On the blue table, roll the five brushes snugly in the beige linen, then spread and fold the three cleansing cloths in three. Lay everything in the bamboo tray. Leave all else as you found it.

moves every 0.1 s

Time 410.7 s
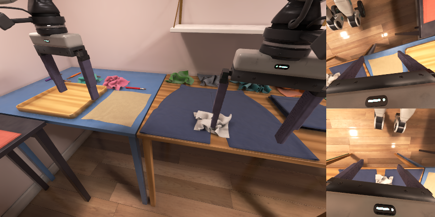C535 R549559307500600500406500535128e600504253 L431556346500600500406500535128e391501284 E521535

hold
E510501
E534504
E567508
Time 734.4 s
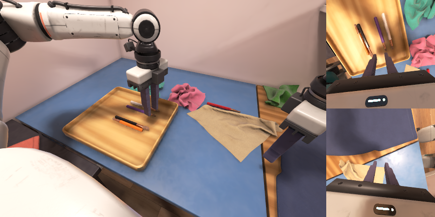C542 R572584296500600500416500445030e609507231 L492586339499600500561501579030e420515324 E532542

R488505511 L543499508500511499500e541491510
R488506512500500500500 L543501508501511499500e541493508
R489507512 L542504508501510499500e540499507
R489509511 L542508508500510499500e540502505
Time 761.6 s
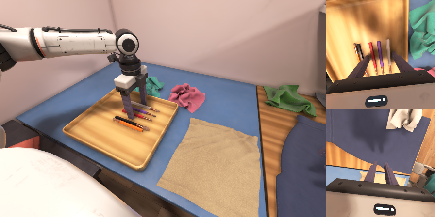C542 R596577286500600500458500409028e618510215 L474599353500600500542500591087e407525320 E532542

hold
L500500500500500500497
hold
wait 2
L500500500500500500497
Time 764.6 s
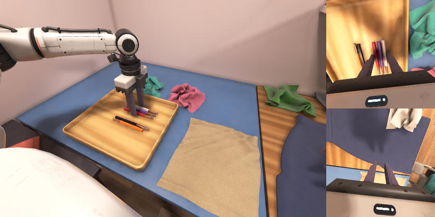C542 R596577286500600500458500409028e618510215 L474599353500600500542500591048e407525320 E532542

hold
L500500500500500500497
hold
L500500500500500500497
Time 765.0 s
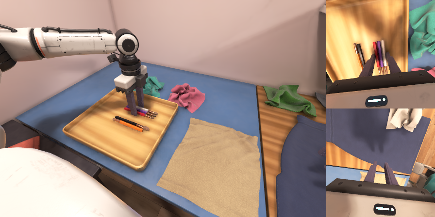C542 R596577286500600500458500409028e618510215 L474599353500600500542500591042e407525320 E532542

hold
L500500500500500500497
hold
L500500500500500500497
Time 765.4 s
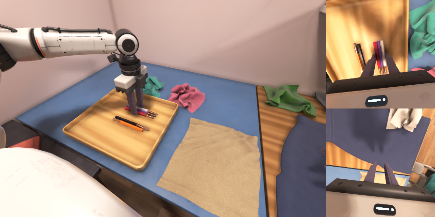C542 R596577286500600500458500409028e618510215 L474599353500600500542500591036e407525320 E532542

hold
hold
hold
hold
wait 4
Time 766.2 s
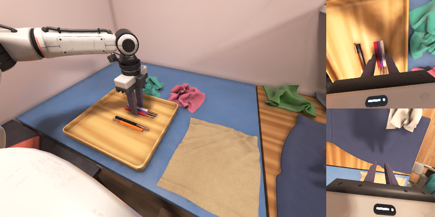C542 R596577286500600500458500409028e618510215 L474599353500600500542500591035e407525320 E532542

hold
L500500500500500500497
hold
hold
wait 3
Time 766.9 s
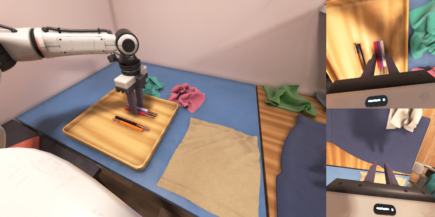C542 R596577286500600500458500409028e618510215 L474599353500600500542500591034e407525320 E532542

hold
hold
hold
hold
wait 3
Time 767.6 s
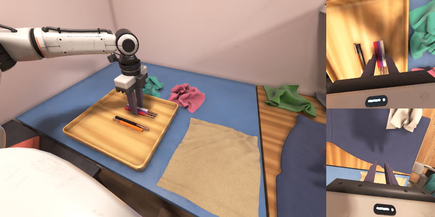C542 R596577286500600500458500409028e618510215 L474599353500600500542500591034e407525320 E532542

hold
hold
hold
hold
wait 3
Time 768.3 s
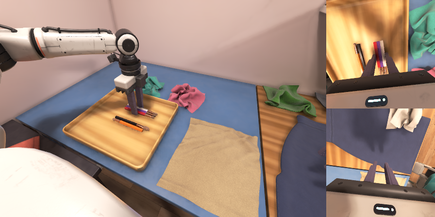C542 R596577286500600500458500409028e618510215 L474599353500600500542500591034e407525320 E532542

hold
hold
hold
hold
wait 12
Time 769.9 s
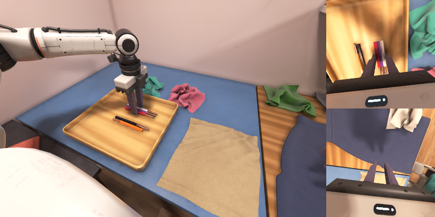C542 R596577286500600500458500409028e618510215 L474599353500600500542500591034e407525320 E532542

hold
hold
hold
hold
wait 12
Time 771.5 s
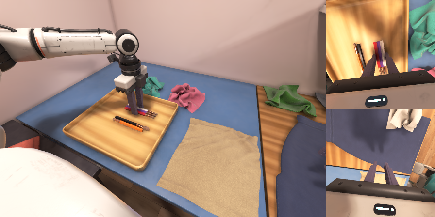C542 R596577286500600500458500409028e618510215 L474599353500600500542500591034e407525320 E532542

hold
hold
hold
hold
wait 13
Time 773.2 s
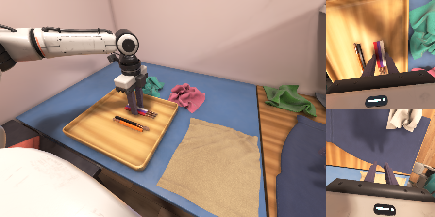C542 R596577286500600500458500409028e618510215 L474599353500600500542500591034e407525320 E532542

L501496500
L502491499
L505485497
L509481494
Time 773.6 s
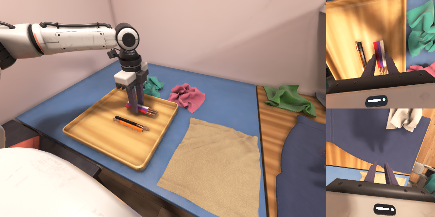C542 R596577286500600500458500409028e618510215 L476594352500600500542500591034e408524320 E532542

L516480489
L523482485e515485504
L530487482
L534493479
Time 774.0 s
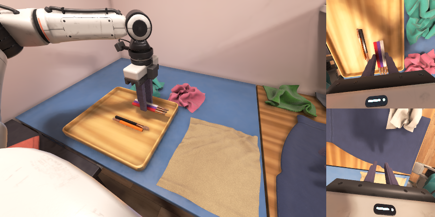C542 R596576286500600500458500409028e618510215 L487587346500600500542500591034e414518322 E532542

L536498477
L538499477
L538500477e533489507
L538501477e534488505
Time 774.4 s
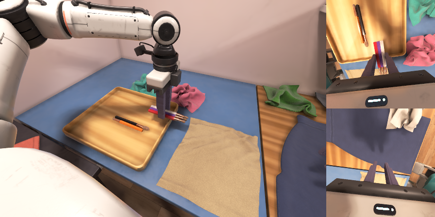C542 R596576286500600500458500409028e618510215 L504587335499600500542500591034e428514326 E532542

L537501477e535491504
L537502478e536494503
L537504478e537496502
L538506477e538497500
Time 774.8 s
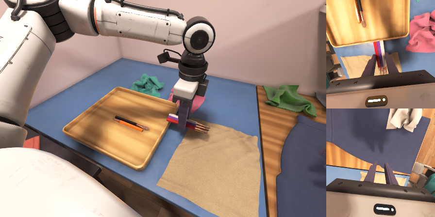C542 R596577286500600500458500409028e618510215 L520588325499600500542500591034e444511328 E532542

L538507477e539499498
L537507479e537501497
L533509480e535502496
L530510481e532503495
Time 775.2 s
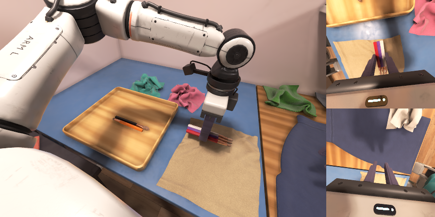C542 R596577286500600500458500409028e618510215 L536592316499600500542501591034e461511326 E532542

L524512486
L516514491
L509514495
L505512497
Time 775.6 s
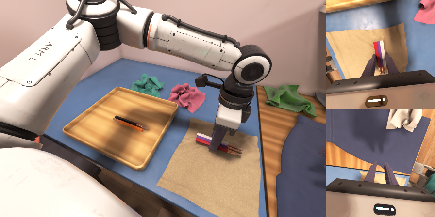C542 R596577286500600500458500409028e618510215 L543598312500600500542500591034e470514325 E532542

L502509499
L500506500
L500503500
hold
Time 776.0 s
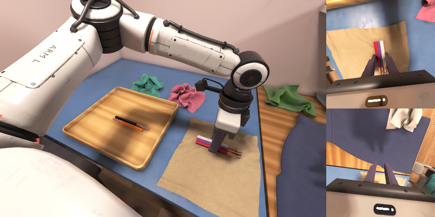C542 R596577286500600500458500409028e618510215 L543600312500600500542500591034e471515325 E532542

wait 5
L500500500500500500508
hold
hold
hold
hold
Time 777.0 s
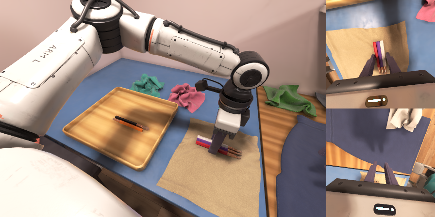C542 R596577286500600500458500409028e618510215 L543600312500600500542500591042e471515325 E532542

hold
hold
hold
hold
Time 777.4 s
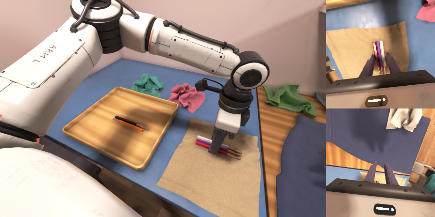C542 R596577286500600500458500409028e618510215 L543600312500600500542500591042e471515325 E532542

hold
hold
L499496500
L499492500
L497487501
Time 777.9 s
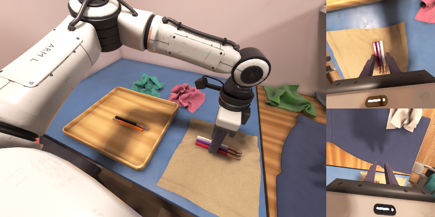C542 R596577286500600500458500409028e618510215 L543598312500600500542500591042e470515325 E532542

L492483502
L483481504e482487500
L476481507
L468483510
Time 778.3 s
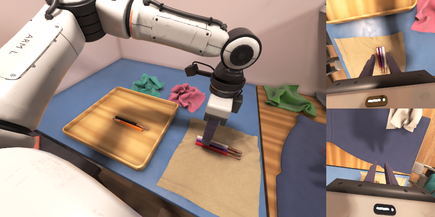C542 R596577286500600500458500409028e618510215 L534589314501600500542500591042e462510326 E532542

L463487511
L460492512
L459495512e459499500
L458498512500500501500e459501498
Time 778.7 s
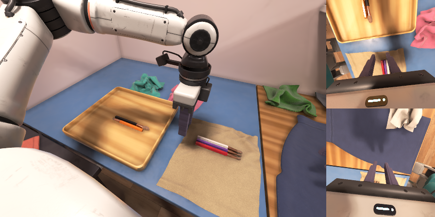C542 R596576286500600500458500409028e618510215 L516586320501600500542500591042e444509327 E532542

L458500512e458505497
L457501513e458509496
L457500513e458510493
L458500512e460512491
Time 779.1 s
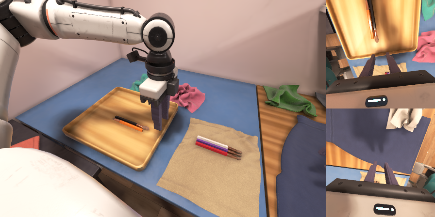C542 R596576286500600500458500409028e618510215 L497586325501600500542500591042e424513325 E532542

L458501513e461514489
L459504513e462515487
L459507513e464517485
L461509513
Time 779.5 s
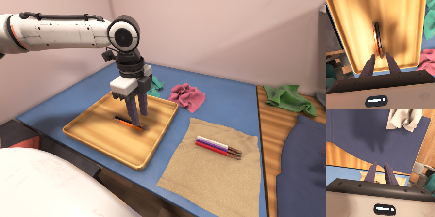C542 R596577286500600500458500409028e618510215 L479588331501600500542500591042e406520319 E532542

L465511511
L472513509
L480514507
L489514504
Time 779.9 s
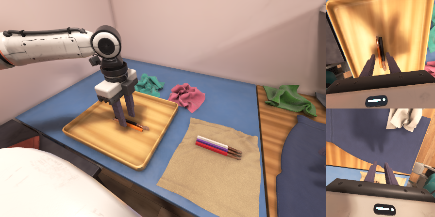C542 R596576286500600500458500409028e618510215 L468594334500600500542500591042e396528313 E532542

L495514502
L498511501
L500508500
L500504500
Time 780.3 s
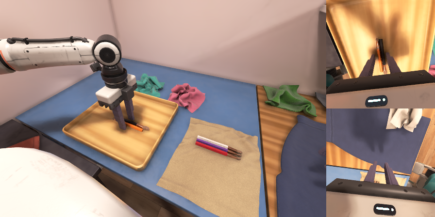C542 R596576286500600500458500409028e618510215 L467599335500600500542500591042e395530312 E532542

hold
hold
L500500500500500500497
hold
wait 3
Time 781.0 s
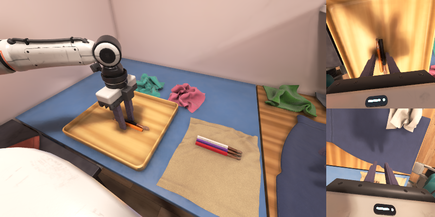C542 R596576286500600500458500409028e618510215 L467599335500600500542500591039e395530312 E532542

L500500500500500500497
hold
L500500500500500500497
hold
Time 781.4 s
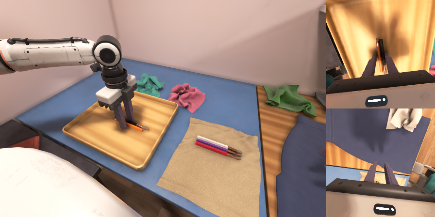C542 R596576286500600500458500409028e618510215 L467599335500600500542500591033e395530312 E532542

L500500500500500500497
hold
L500500500500500500497
hold
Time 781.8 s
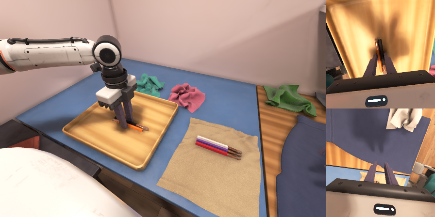C542 R596576286500600500458500409028e618510215 L467599335500600500542500591027e395530312 E532542

L500500500500500500497
hold
L500500500500500500497
hold
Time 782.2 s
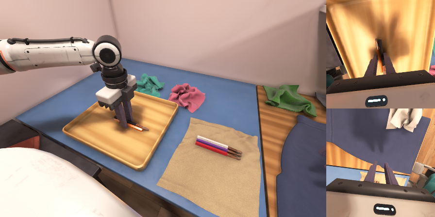C542 R596576286500600500458500409028e618510215 L467599335500600500542500591023e395530312 E532542

hold
L500500500500500500497
hold
hold
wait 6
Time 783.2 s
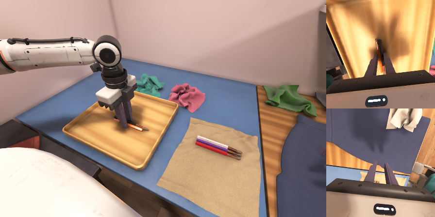C542 R596576286500600500458500409028e618510215 L467599335500600500542500591023e395530312 E532542

hold
hold
hold
hold
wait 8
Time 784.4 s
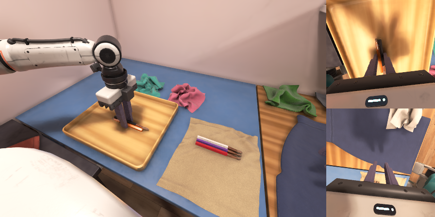C542 R596576286500600500458500409028e618510215 L467599335500600500542500591023e395530312 E532542

hold
hold
hold
hold
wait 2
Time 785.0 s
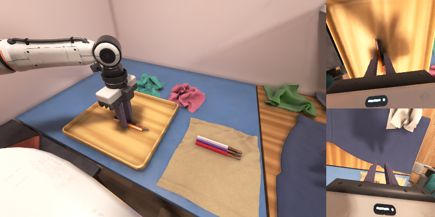C542 R596576286500600500458500409028e618510215 L467599335500600500542500591022e395530312 E532542

hold
hold
hold
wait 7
L500499500500500500497
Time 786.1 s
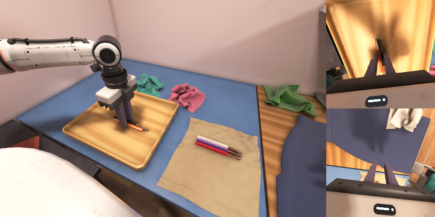C542 R596576286500600500458500409028e618510215 L467599335500600500542500591022e395530312 E532542

hold
L500500500
hold
hold
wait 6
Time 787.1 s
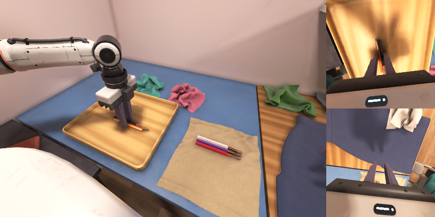C542 R596576286500600500458500409028e618510215 L467599335500600500542500591022e395530312 E532542

hold
hold
hold
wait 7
L501496500
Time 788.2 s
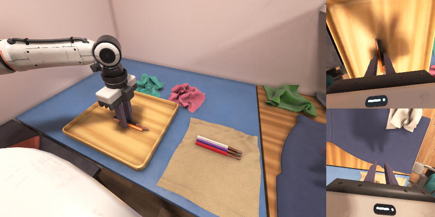C542 R596576286500600500458500409028e618510215 L467598335500600500542500591022e395530312 E532542

L502492499
L505486498
L509481497
L516479496e512484507
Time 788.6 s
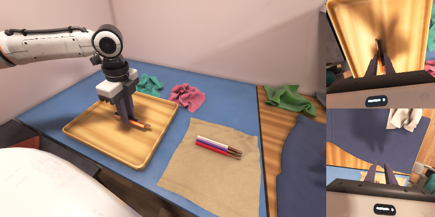C542 R596576286500600500458500409028e618510215 L470591334500600500542500591022e397528313 E532542

L522481493
L529486491
L535491490
L538496489
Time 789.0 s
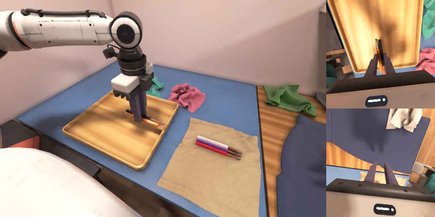C542 R596576286500600500458500409028e618510215 L484586330499600500542500591022e408519319 E532542

L540499488e536484514
L540499488e537483511
L540499488
L540500488
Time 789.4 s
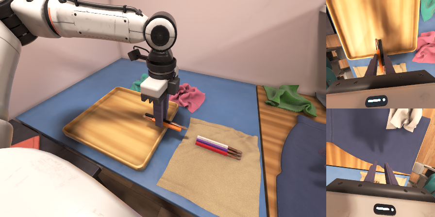C542 R596576286500600500458500409028e618510215 L502586324499600500542500591022e425512325 E532542

L540501487
L539501487e539492504
L539502488e539492501
L539504487
